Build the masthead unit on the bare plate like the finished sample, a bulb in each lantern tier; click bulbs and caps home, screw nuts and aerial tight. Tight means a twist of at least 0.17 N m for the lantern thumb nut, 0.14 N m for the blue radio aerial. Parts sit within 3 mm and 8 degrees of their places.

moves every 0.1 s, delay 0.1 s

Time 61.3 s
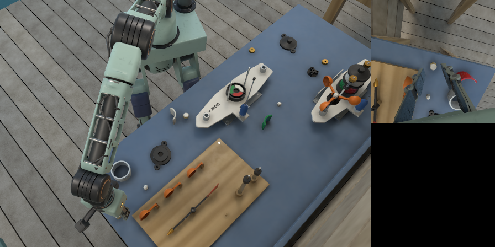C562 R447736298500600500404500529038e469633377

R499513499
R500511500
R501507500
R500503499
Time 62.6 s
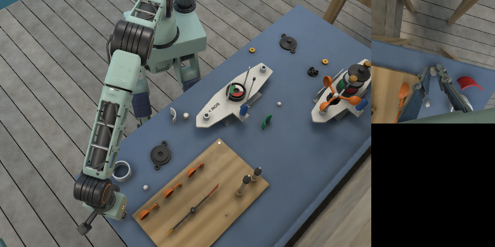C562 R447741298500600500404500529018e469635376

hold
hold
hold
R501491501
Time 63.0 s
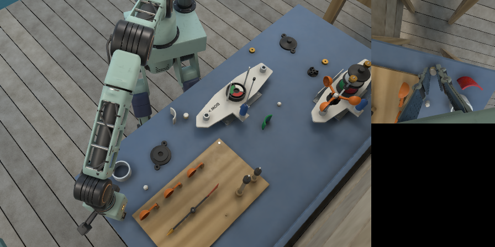C562 R447741298500600500404500529017e469635376

R502481503
R505471509
R508466517
R513465526
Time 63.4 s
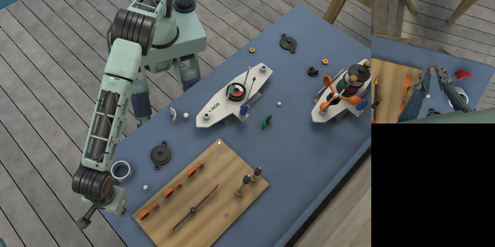C562 R448732301500600499404500529017e470629379

R517467533
R520471538
R521475541
R522479543
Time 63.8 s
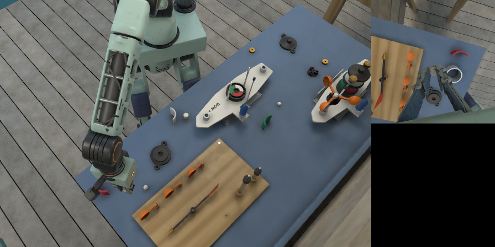C562 R458717318500600499404500529017e477607396

R523482544
R523485544
R524487546
R524488545
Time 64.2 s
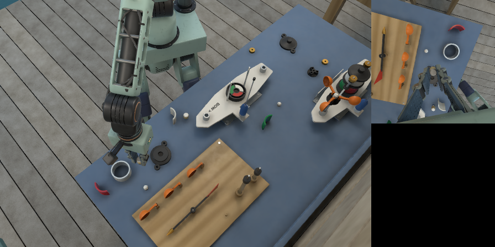C562 R467710335500600499404500529017e480597409

R524489545
R525490545
R525490546
R525490544
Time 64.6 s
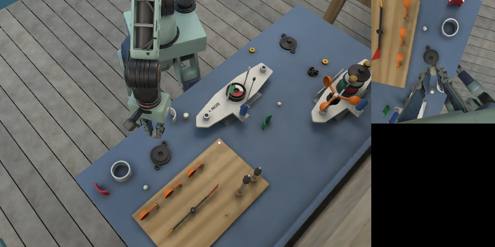C562 R479704357500600499404500529017e481587433

R527490543
R529489542
R530489541
R531490540
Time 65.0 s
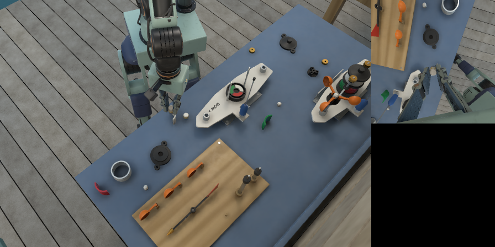C562 R490700373500600499404500529017e478584446

R533490539
R535489536
R538489534
R540490530
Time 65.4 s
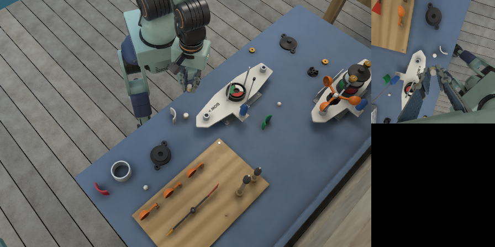C562 R508695392500600499404500529017e473583462

R543490526500500500500
R546491521
R548496519
R548506516
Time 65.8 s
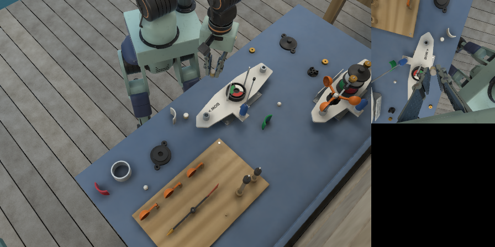C562 R525692401499600499404499529017e473583463

R545517514
R536531510
R526540507
R516542504
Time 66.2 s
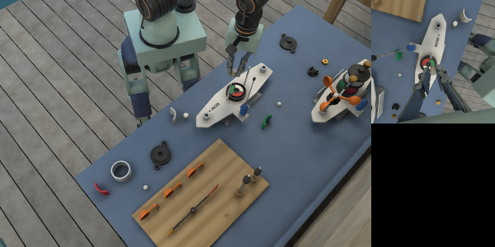C562 R544704407499600500404499529017e485584450

R509538502
R504529500
R501520500
R500510500
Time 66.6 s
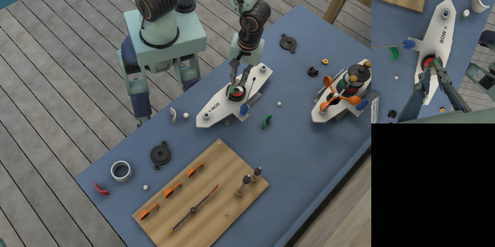C562 R546717408500600500404500529017e492586442

hold
hold
hold
R502507499
R504514499501500499500
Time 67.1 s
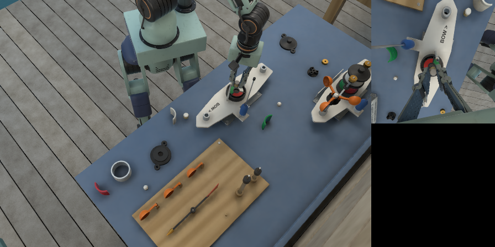C562 R547718408500600499404500529017e494586441

R504513500
R501507500
R500505500
R500505500
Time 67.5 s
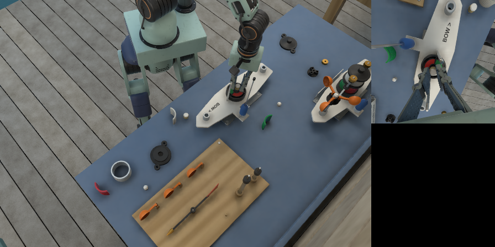C562 R548723408501600500404500529017e496588438

R500505500
R500505500
hold
hold
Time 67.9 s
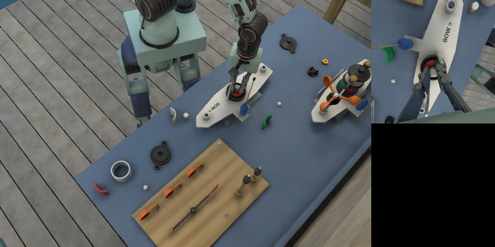C562 R548725408501600500404500529017e497588437

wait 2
R500504500
R500507500
R500510500
R500513500
R500515500
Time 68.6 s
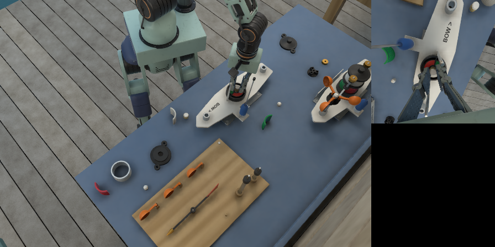C562 R548725407501600500404501529017e498588437

R500516500
R501515500
hold
hold
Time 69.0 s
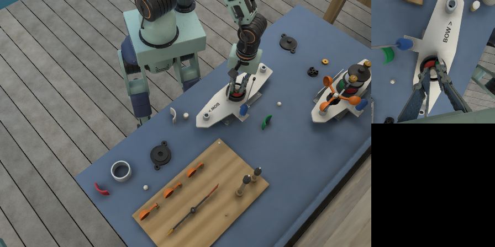C562 R548726407501600500404501530017e498588436

R501509500
R501505500
R500502500
R500499500
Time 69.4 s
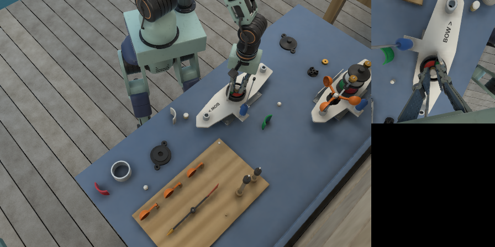C562 R548726407501600500404501530017e498588437

R501498500
hold
hold
R501499500
R501500500500500500511
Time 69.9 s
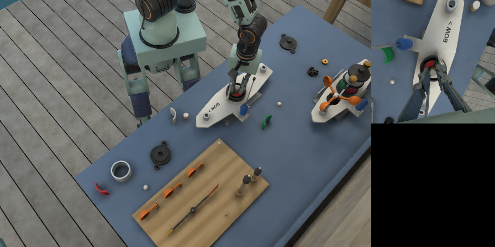C562 R548726407501600500404501529017e498588437

hold
hold
hold
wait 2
R499494500
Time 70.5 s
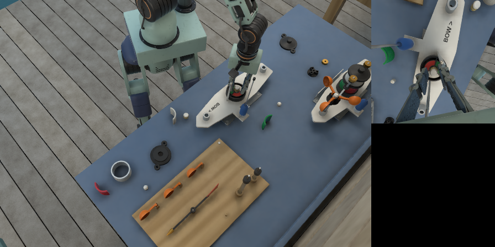C562 R548726407501600500404501529028e498588437

R499486500
R500480500
R500477500
R499471499
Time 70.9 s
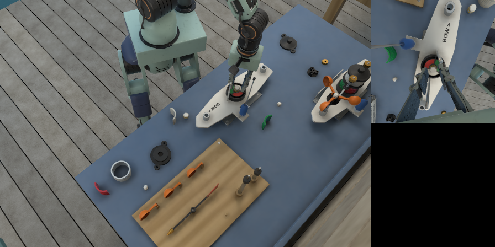C562 R548721408501600500404501529028e495587440

R496466499500500501500
R492459497
R487457495
R476463490
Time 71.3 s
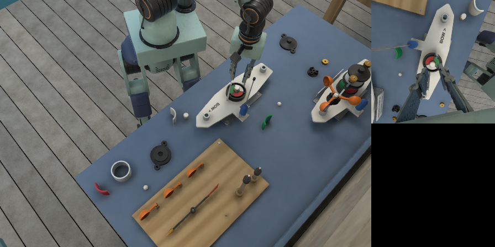C562 R545703407501600500404501529028e484583452

R466472486501500500526
R459488483
R457502482
R457512482
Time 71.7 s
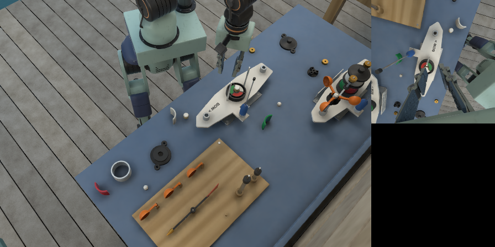C562 R530693400501600501404501529045e476583459

R458517482
R459522483
R460525484
R463528484
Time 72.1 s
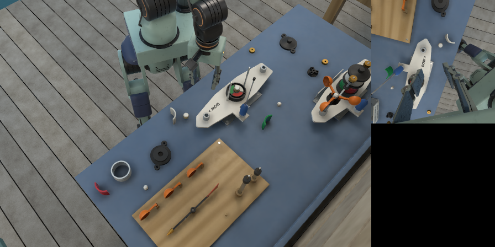C562 R511701393501600501404501529054e476583457

R465531485
R470535487
R474538489
R482537491
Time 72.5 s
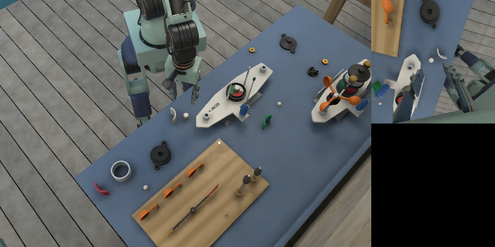C562 R496716387501600501404501529054e480584445

R488534495500499500500
R494526498
R498517499
R500509500
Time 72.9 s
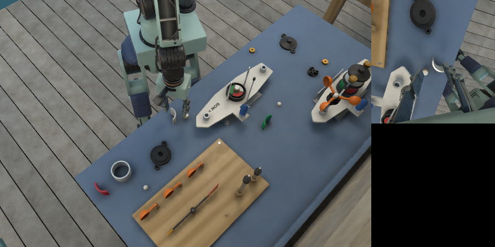C562 R491729385501600501404501528054e483587433

hold
hold
hold
R499504499499499500465
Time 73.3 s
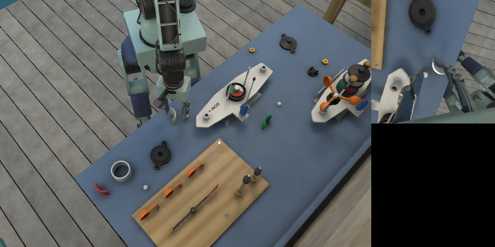C562 R491731385501600501404500528054e483587433

R497509498
R498510498
R499508499500499500500
R500507500
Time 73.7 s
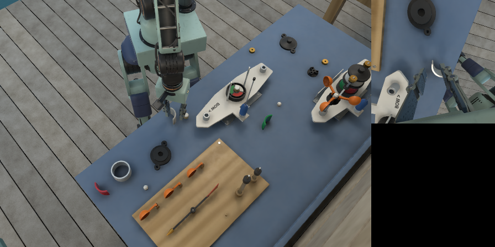C562 R490734384501600500404501528032e484588430

R500506500
R501504499
hold
R500501500
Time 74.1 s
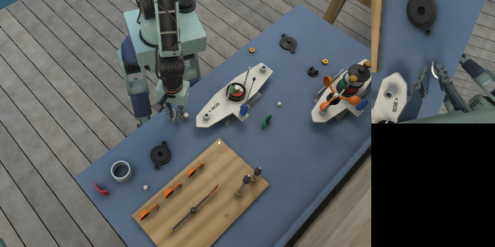C562 R490736384501600500404501527019e485589427

R500500500500500500481
hold
R500500500
hold
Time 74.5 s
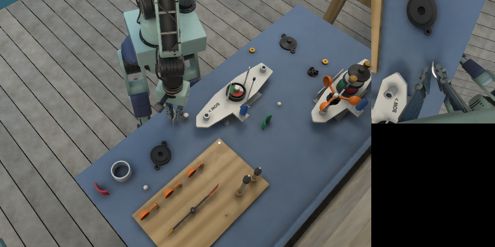C562 R490736384501600500404501527009e485589427

hold
hold
hold
hold
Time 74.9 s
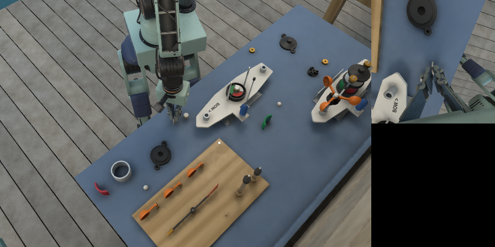C562 R490736384501600500404501527005e485589427

R500491501500499500500
R501481501500497501500
R503469503500495501500
R507461505500494500500
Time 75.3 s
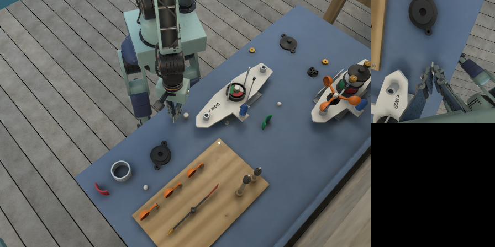C562 R491732384500600500403500525005e484587431

R514457511500493500500
R521457517500492500500
R528463522500491500500
R534471526501491500500
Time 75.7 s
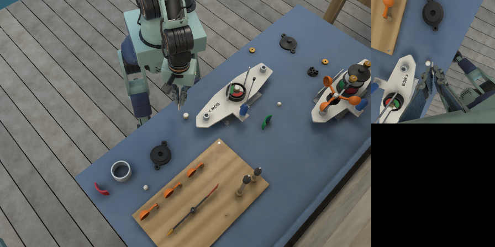C562 R498712390500600499401500513005e476583456

R539480529501491500500
R543486530501491500500
R545488529501491500500
R547489527501492499500
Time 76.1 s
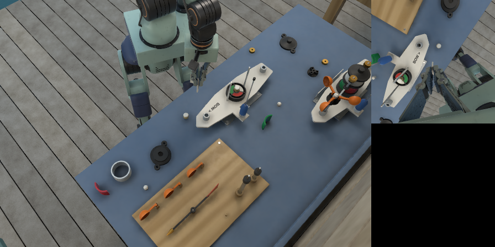C562 R516703402499600499400499499005e474583463

R550489523501492499500
R551490516501491499500
R551491507501491499500
R549494499501492499500
